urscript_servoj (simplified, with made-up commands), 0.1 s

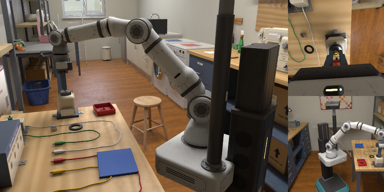R joints -26 36 65 0 80 -30, 628 282 141, -1 0 -100, 83 -55 -1, 19. Torso joints 376. Base. Camera -424 946 474, 62 -73 -31, -76 -64 -1
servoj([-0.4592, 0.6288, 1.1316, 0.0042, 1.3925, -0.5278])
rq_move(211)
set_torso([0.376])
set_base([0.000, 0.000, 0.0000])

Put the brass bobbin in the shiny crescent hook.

servoj([-0.4591, 0.6294, 1.1394, 0.0044, 1.3828, -0.5280])
rq_move(236)
